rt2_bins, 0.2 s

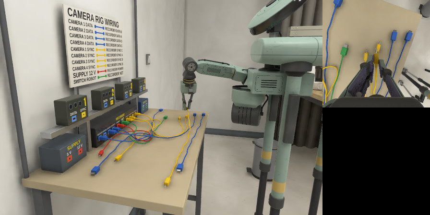R 522 -277 85, 8 -26 -96, -95 -31 1, 13. Base. Camera 336 999 381, 25 -94 -23, -97 -26 0

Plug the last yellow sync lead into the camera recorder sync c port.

0 149 136 137 129 127 155 255 128 128 128
